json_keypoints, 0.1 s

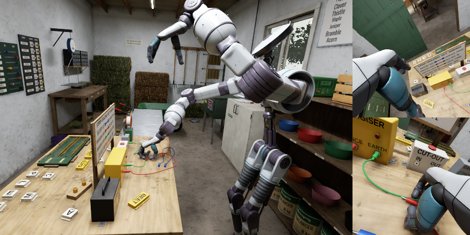R 748 -140 1, 6 18 -98, 94 -33 0, 11, tips 24 36 133, 26 81 135, 8 54 93. L 697 138 655, 0 0 -100, -100 0 0, 119, tips 21 14 152, 30 -130 154, 6 -130 154. Base. Camera 867 1074 643, -23 -94 -26, -97 23 6
{"right": {"points": [740.3, -162.2, 118.4, 733.1, -135.1, 0.7, 762.4, -145.3, 0.6], "thumb": [23.9, 36.1, 133.1], "index": [25.8, 80.7, 135.3], "middle": [8.3, 54.2, 92.8]}, "left": {"points": [697.1, 138.3, 774.9, 627.9, 138.0, 654.8, 766.9, 138.0, 655.0], "thumb": [21.5, 13.6, 151.9], "index": [29.9, -129.6, 153.6], "middle": [5.8, -130.1, 154.5]}, "base": [0.0, 0.0, 0.000]}

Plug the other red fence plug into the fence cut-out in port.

{"right": {"points": [740.5, -162.6, 118.4, 733.4, -135.5, 0.7, 762.7, -145.7, 0.7], "thumb": [23.8, 36.0, 133.1], "index": [25.8, 80.9, 136.0], "middle": [8.0, 54.5, 92.3]}, "left": {"points": [697.3, 138.7, 774.7, 628.0, 138.3, 654.6, 767.0, 138.3, 654.8]}, "base": [0.1, 0.0, 0.000]}
